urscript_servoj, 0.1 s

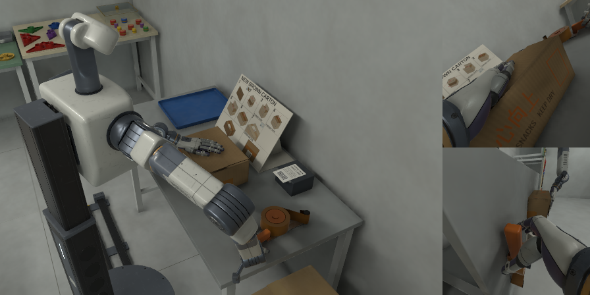R joints 45 89 -112 97 33 37 -44, 341 -433 28, 75 1 -67, -2 100 0, 96, tips 15 -12 123, 21 104 125, 4 106 125, -13 103 122, -28 100 105. L joints 8 24 -38 106 41 -34 -16, 475 -3 67, 26 -37 -89, -59 67 -45, 28, tips 50 -106 74, 27 -144 96, 4 -154 102, -18 -145 97, -40 -123 85. Torso joints 744. Base. Camera -411 -1052 1154, 56 58 -59, 73 -69 0
servoj([0.7849, 1.5519, -1.9474, 1.6953, 0.5828, 0.6424, -0.7631]) # right
rq_move(0) # right
set_thumb([0.015, -0.012, 0.123]) # right
set_index([0.021, 0.104, 0.125]) # right
set_middle([0.004, 0.106, 0.125]) # right
set_ring([-0.013, 0.103, 0.122]) # right
set_little([-0.028, 0.100, 0.105]) # right
servoj([0.1396, 0.4226, -0.6646, 1.8484, 0.7103, -0.5970, -0.2738]) # left
rq_move(180) # left
set_thumb([0.050, -0.106, 0.074]) # left
set_index([0.027, -0.144, 0.096]) # left
set_middle([0.004, -0.154, 0.102]) # left
set_ring([-0.018, -0.145, 0.097]) # left
set_little([-0.040, -0.123, 0.085]) # left
set_torso([0.744])
set_base([0.000, 0.000, 0.0000])

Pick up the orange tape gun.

servoj([0.7983, 1.5853, -1.9306, 1.7281, 0.5383, 0.6235, -0.7171]) # right
set_index([0.021, 0.106, 0.125]) # right
set_ring([-0.013, 0.107, 0.121]) # right
set_little([-0.028, 0.104, 0.102]) # right
servoj([0.1506, 0.4172, -0.6752, 1.8209, 0.7096, -0.6395, -0.2658]) # left
rq_move(188) # left
set_thumb([0.049, -0.105, 0.075]) # left
set_index([0.027, -0.142, 0.098]) # left
set_middle([0.004, -0.148, 0.108]) # left
set_ring([-0.016, -0.132, 0.109]) # left
set_little([-0.039, -0.120, 0.089]) # left
set_base([0.000, 0.000, -0.0002])
